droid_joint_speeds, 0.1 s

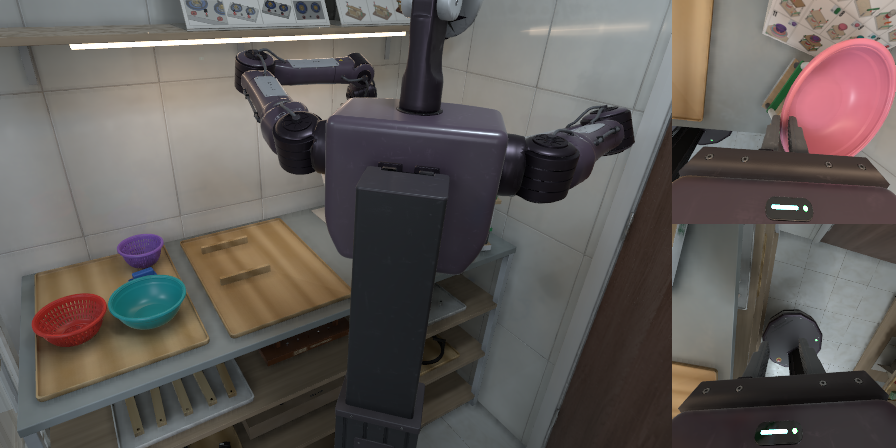R joints 95 36 -116 124 -69 -10 23, 340 -123 162, 0 -1 -100, -45 -89 0, 42. L joints 113 42 -106 97 -70 9 25, 572 162 346, 27 -16 -95, 81 -50 31, 11. Torso joints 858. Base. Camera -739 -52 823, 85 21 -48, 25 -97 2

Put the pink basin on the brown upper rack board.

[0.00, 0.02, 0.00, -0.01, 0.01, 0.00, -0.02, 0.62, -0.21, -0.71, -0.01, -0.77, 0.17, 0.18, -0.52, 1.00, 0.000, 0.000, 0.000, 0.00]
